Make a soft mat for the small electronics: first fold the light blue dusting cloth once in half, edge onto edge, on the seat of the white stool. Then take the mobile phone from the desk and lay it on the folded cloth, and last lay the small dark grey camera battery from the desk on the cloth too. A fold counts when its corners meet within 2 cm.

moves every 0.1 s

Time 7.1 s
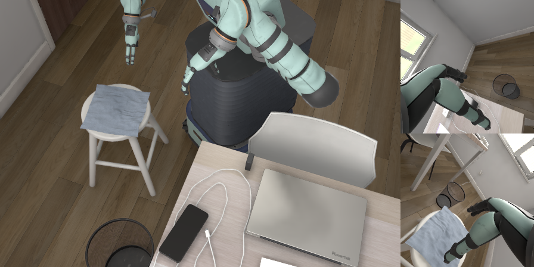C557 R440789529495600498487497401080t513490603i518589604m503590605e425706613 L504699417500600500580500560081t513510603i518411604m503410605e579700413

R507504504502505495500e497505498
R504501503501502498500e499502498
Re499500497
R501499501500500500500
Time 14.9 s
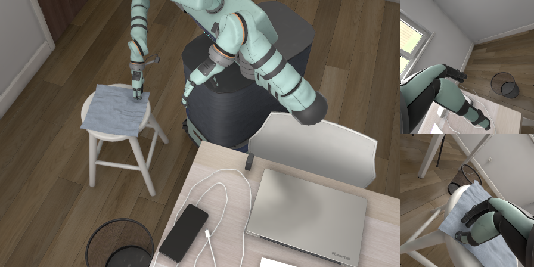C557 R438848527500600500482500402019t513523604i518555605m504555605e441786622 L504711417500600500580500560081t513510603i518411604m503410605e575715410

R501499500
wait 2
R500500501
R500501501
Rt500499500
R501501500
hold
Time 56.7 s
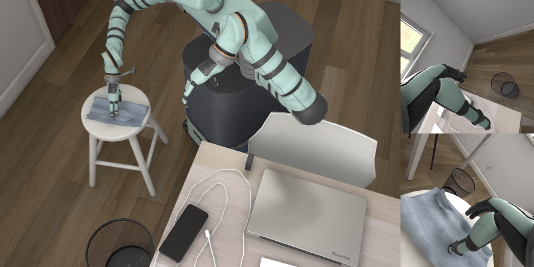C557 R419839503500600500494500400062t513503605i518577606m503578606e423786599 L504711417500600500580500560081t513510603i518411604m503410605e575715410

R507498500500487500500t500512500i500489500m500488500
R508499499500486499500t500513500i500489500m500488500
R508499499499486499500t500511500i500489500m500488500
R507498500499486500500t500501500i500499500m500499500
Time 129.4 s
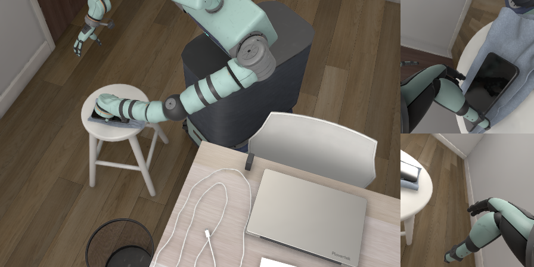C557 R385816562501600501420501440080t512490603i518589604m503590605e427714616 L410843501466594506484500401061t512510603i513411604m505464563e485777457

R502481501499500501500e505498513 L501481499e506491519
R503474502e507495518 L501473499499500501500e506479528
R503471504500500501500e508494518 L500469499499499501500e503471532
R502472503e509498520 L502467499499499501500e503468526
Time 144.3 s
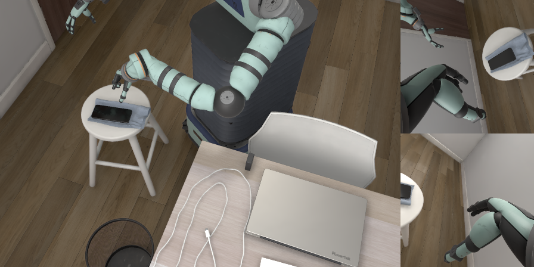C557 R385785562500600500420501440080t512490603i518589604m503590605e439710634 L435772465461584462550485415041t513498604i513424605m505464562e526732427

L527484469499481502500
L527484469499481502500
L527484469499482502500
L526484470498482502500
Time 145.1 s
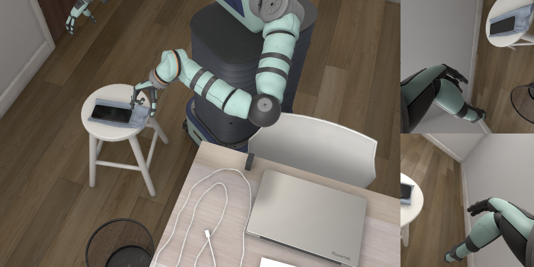C557 R385786562500600500420501440080t512490603i518589604m503590605e439710634 L459760439484580442589486456042t513498604i513424605m505464563e549725415

L527490477498481501500
L527492479498481501500
L527493481498482501500
L528493482498481500500
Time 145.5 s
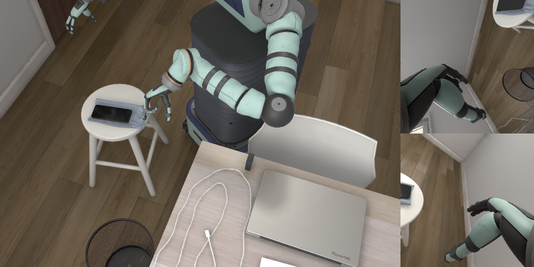C557 R385785562500600500420501440080t512490603i518589604m503590605e439710634 L472757429499578438598488483042t513498604i513424605m505464563e557722413

L528494483497481500500
L528495484497481501500
L527496486497481501500
L527496487498481500500
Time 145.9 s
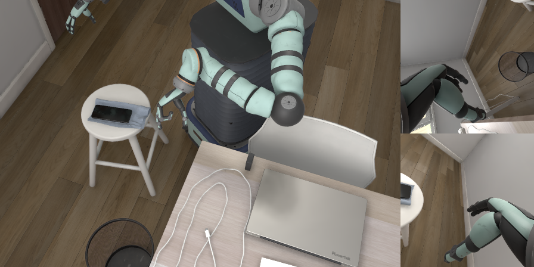C557 R386785562500600500420501440080t512490603i518589604m503590605e439710634 L484755422516576437599489512042t513498604i513424605m505464563e562720412

L528497487498481500500
L528497488497481501500
L528498489497481500500
L528499489498481500500
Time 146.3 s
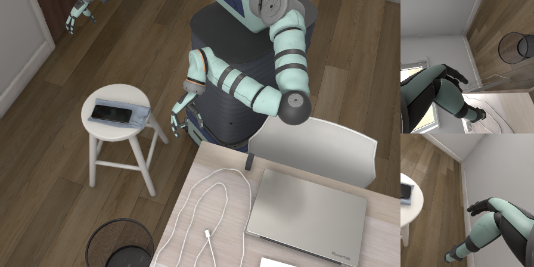C557 R386785562500600500420501440080t512490603i518589604m503590605e439710634 L497754417533574442591491540042t513498604i513424605m505464563e566717412

L528499489498482500500
L529499490497481500500
L529499490497481500500
L528499490498481500500
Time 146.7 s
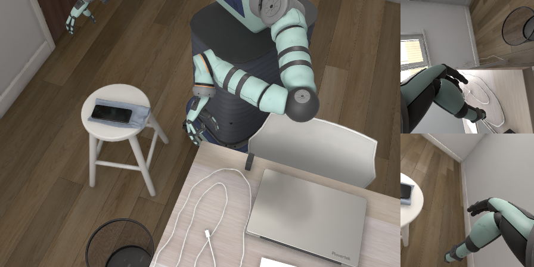C557 R386785562500600500420501440080t512490603i518589604m503590605e439710634 L510754413548572450576493564042t513498604i513424605m505464563e570713411

L528499490498481500500e504476498
L528499489497481501500e504470498
L528499489497481501500e502472500
L529499490498481500500e503475501
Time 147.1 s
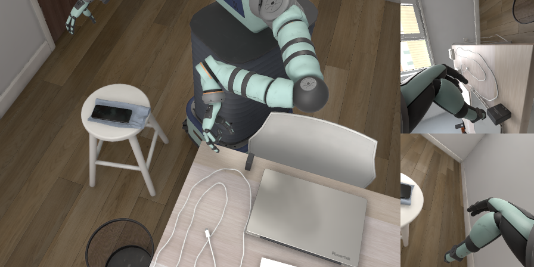C557 R386785562500600501420501440080t512490603i518589604m503590605e439710634 L522754408560571463555497583042t513498604i513424605m505464563e573701411

R501498500 L530501489498482500500e507482502
L530504489498483501500
L526508491499489500500
L520512493500496500500
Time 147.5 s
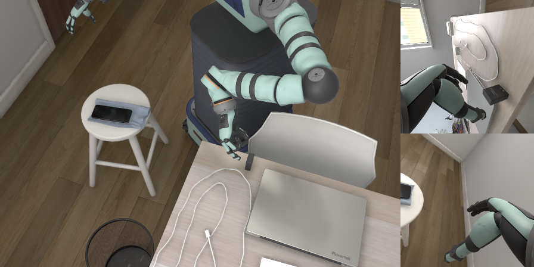C557 R386785562500600500420501440080t512490603i518589604m503590605e439710634 L535757404567570476534500594042t513498604i513424605m505464563e578695412

L512509496500499500500
L505503499
hold
hold
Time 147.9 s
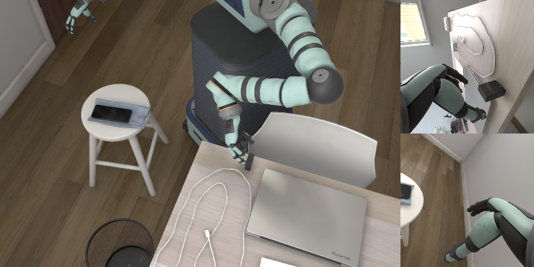C557 R385785562500600501420501440080t512490603i518589604m503590605e439710634 L538759403567570477533500594042t513498604i513424605m505464563e581696412

hold
hold
hold
L500499501
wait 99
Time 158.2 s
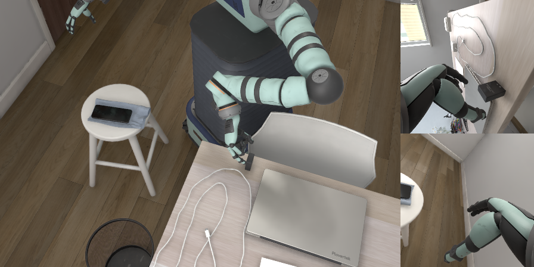C557 R386785562500600501420501440080t512490603i518589604m503590605e439710634 L538760403567570476533500594042t513498604i513424605m505464563e580696412

L502506500t500499500i500502500
L503513499t500495500i500505500
L503517498
L503518499500500501500t500497500i500504500
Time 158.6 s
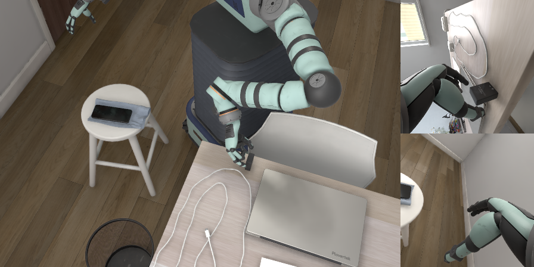C557 R386785562500600501420501440080t512490603i518589604m503590605e439710634 L539766402567570477533500594035t513494604i513429605m505464563e580699412

L504516499t501489500i501512500m500500498
L504513499t500499500i500503500m500500499
L502507500i500497500
Lm500500501
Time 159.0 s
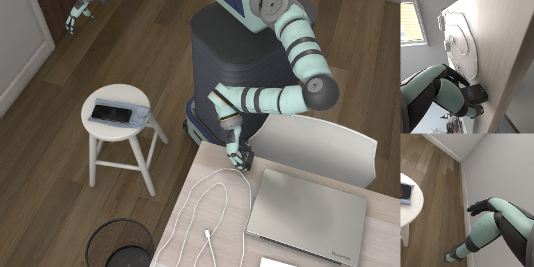C557 R386785562500600501420501440080t512490603i518589604m503590605e439710634 L539771402567571477533500594032t513491604i513431605m505464562e580702412

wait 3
Lt500499500i500501500
Lt500494500i500505500
hold
Lt500495500i500505500
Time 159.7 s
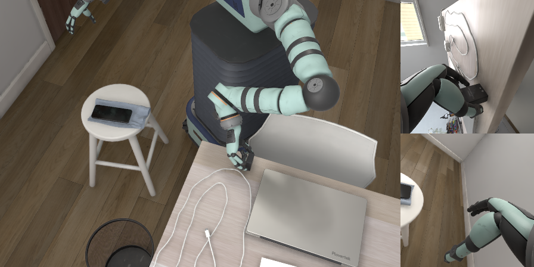C557 R386785562500600501420501440080t512490603i518589604m503590605e439710634 L539771402567571477533500594028t513488604i513433605m505464563e580702412

Lt500496500i500505500
Lt500496500i500505500
Lt500496500i500505500
Lt500496500i500505500
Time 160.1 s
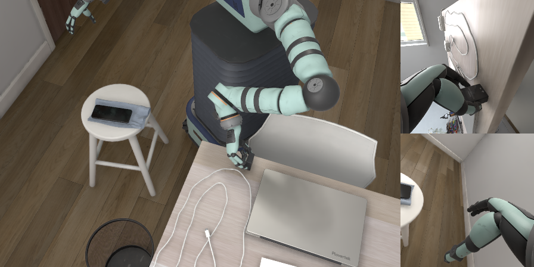C557 R386785562500600501420501440080t512490603i518589604m503590605e439710634 L539771402567571477533500594021t513484605i513439605m505464563e580702412

Lt500499500i500501500
Lt501492498i501508498m500500499
Lt501484496i502515496m500500497
Lt501480495i502519495
Lm500500497
Lt502480495i502520494m500500497
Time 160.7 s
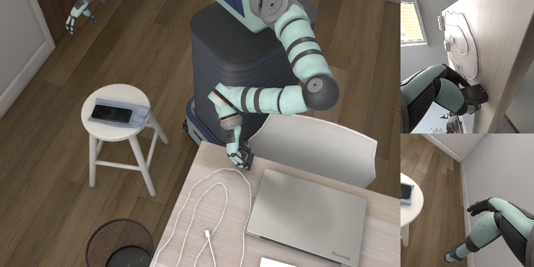C557 R386785562500600501420501440080t512490603i518589604m503590605e439710634 L539771402567571477533500594018t513482604i513440605m505463559e580702412

hold
Lm500500497
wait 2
Lm500500498
hold
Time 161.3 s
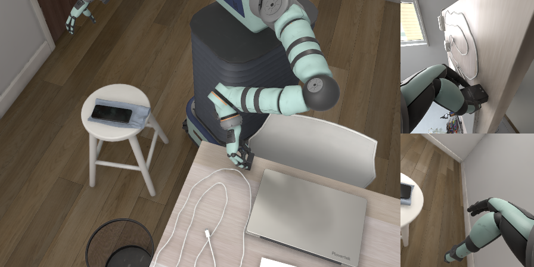C557 R386785562500600501420501440080t512490603i518589604m503590605e439710634 L539771402567571477533500594018t513482604i512441605m505463555e580702412

hold
L501489500m500499498
L500479501
L496474503500500501500
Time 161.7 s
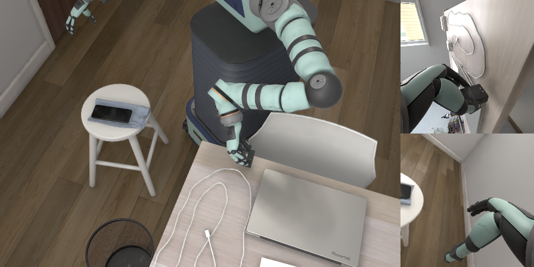C557 R386785562500600501420501440080t512490603i518589604m503590605e439710634 L539765402566571477534500594019t513482604i512441605m505462553e581700412

L490474506500500502500
L476483512502500503500
L461493518503501505500
L455498521503501506500e454499494
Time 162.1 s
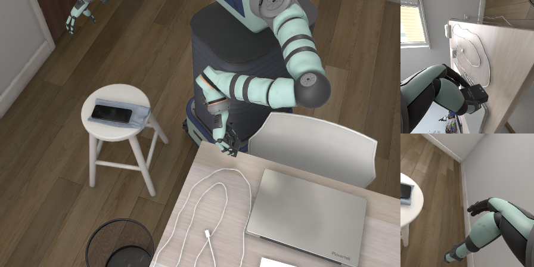C557 R386785562500600501420501440080t512490603i518589604m503590605e439710634 L526760408562576478534499594019t513482604i512441605m505462552e573698411

L454498522503501506500e448491498
L455498523503501506500t500480494e450488501
L456498523504501507500e453492505
L456500524504501508500
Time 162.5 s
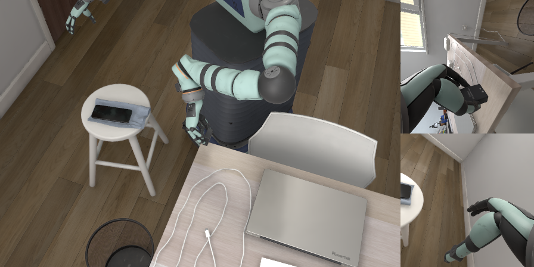C557 R385785562500600501420501440080t512490603i518589604m503590605e439710634 L505760418554582481536498593018t512482604i512440605m505462552e551694411

L457504525504501509500
L460508527505502510500
L463512528506502512500
L467516530507502513500e480526507
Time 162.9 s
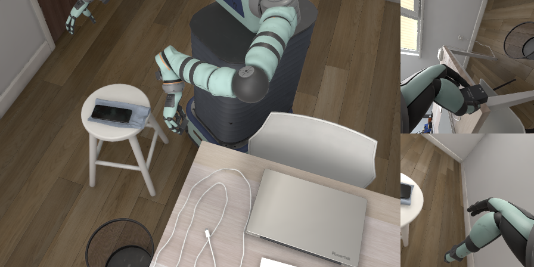C557 R385785562500600501420501440080t512490603i518589604m503590605e439710634 L487765430540590487538497592018t512482604i512440605m505462552e536698415

L470520532508502514500
L474525532508502516500
L478528533508503517500
L481530533509503517500e500545508
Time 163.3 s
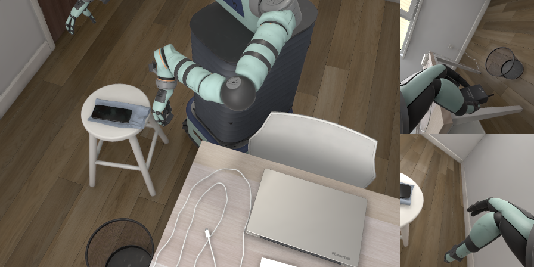C557 R385785562500600501420501440080t512490603i518589604m503590605e439710634 L474777445519598497543495590018t512482604i512440605m505462552e530711418

L483531533509503517500e503547509
L484532532509502517500e503542511
L484532533509502517500e503538513
L483532533509503517500e503535515
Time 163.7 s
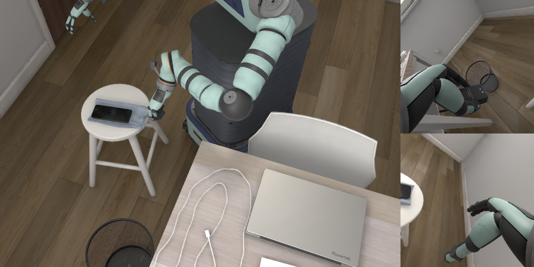C557 R385785562500600500420501440080t512490603i518589604m503590605e439710634 L465791460495599510547494588018t511482604i512440605m505462552e529729423

L483532533509503518500e502534516
L484532533509503518500e503534518
L484533533509503517500e510541523
L483532532509502517500t503480495e517548530
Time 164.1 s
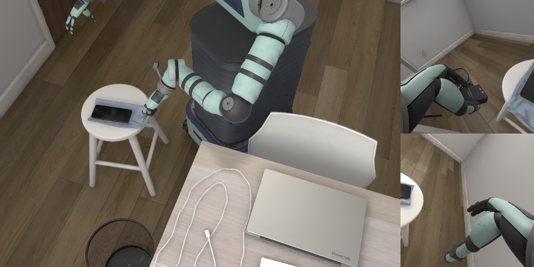C557 R385785562500600500420501440080t512490603i518589604m503590605e439710634 L456806476472593523552495585018t511482604i512440605m505462552e531744432

L483532532508502518500e519548534
L484533532508502518500e518544538
L484533531508502517500e517539542
L484534529508502516500e514533546
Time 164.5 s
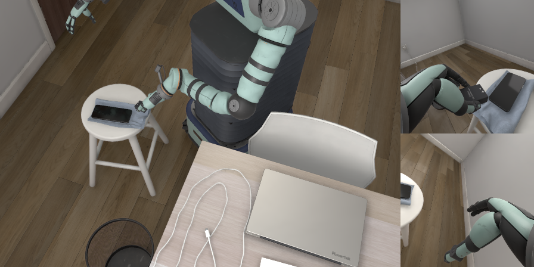C557 R385785562500600500420501440080t512490603i518589604m503590605e439710634 L446820490451580535556498583018t512482604i512440605m505462552e537763449

L485535526507502515500e510528548
L490535518505501510500e504519542
L494534509502500505500
L497529503501500502500
